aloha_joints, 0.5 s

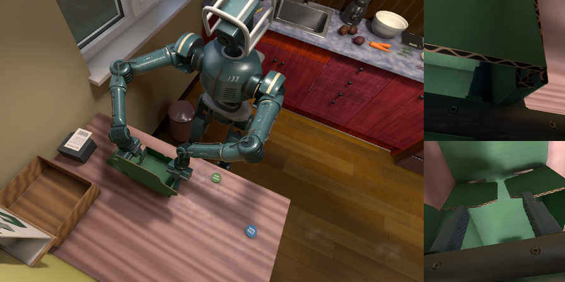R joints 86 34 -97 77 94 -76 -55, 542 -173 84, -1 13 -99, -99 -13 -1, 69. L joints 92 11 -123 91 57 -61 103, 527 41 23, 50 7 -86, -9 100 2, 13. Torso joints 445. Base. Camera 797 298 1047, -49 -20 -85, -52 85 9
[1.611, 0.194, -2.144, 1.597, 0.990, -1.063, 1.790, 0.12, 1.498, 0.597, -1.685, 1.344, 1.648, -1.329, -0.967, 0.62, 0.445, 0.000, 0.000, 0.000]

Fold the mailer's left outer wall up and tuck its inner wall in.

[1.626, 0.152, -2.155, 1.574, 1.012, -1.137, 1.758, 0.17, 1.469, 0.590, -1.698, 1.322, 1.662, -1.348, -0.956, 0.64, 0.444, 0.000, 0.000, 0.000]
